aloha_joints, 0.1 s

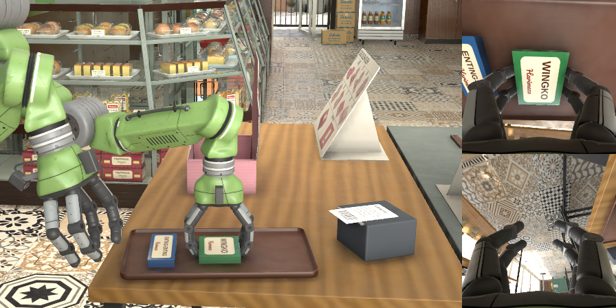R joints 7 -27 79 76 131 137 33, 509 -239 161, 35 0 -94, 0 100 1, 48, tips 18 -31 147, 18 32 146, -18 32 146, -18 -31 147. L joints -7 14 41 49 47 -130 -108, 582 135 20, 0 0 -100, 95 31 0, 74, tips 19 46 147, 18 -44 146, -18 -44 146, -18 46 147. Torso joints 680. Base. Camera 964 -1129 571, -26 93 -27, 96 27 0
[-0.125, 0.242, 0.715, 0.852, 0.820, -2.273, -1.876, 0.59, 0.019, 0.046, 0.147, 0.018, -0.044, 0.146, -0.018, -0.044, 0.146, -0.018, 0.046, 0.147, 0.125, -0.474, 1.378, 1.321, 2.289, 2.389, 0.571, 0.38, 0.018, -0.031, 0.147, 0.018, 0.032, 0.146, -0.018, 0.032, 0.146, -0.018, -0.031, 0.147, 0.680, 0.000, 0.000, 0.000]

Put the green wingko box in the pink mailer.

[-0.124, 0.234, 0.744, 0.849, 0.841, -2.305, -1.853, 0.47, 0.019, 0.035, 0.146, 0.018, -0.028, 0.144, -0.018, -0.027, 0.145, -0.018, 0.029, 0.145, 0.125, -0.474, 1.378, 1.321, 2.290, 2.388, 0.572, 0.37, 0.018, -0.031, 0.146, 0.018, 0.032, 0.146, -0.018, 0.031, 0.146, -0.018, -0.031, 0.146, 0.680, 0.000, 0.000, 0.000]
